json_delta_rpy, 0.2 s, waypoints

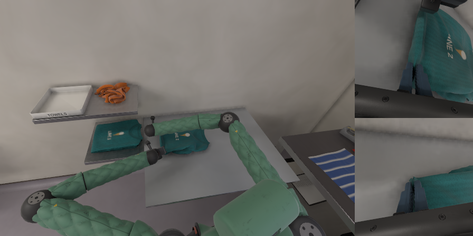R 883 277 35, 71 -28 -64, 2 -91 42, 5. L 674 274 34, 72 -28 -64, 2 -90 43, 7. Base. Camera -29 252 966, 73 -9 -67, -11 -99 2

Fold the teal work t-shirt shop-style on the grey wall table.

{"right": {"position": {"x": 0.1, "y": 0.7, "z": -1.9}, "rotation": {"roll": -0.1, "pitch": 0.1, "yaw": 0.0}, "grip": 0.00}, "left": {"position": {"x": 0.0, "y": 0.7, "z": -1.6}, "rotation": {"roll": 0.0, "pitch": 0.1, "yaw": 0.0}}}
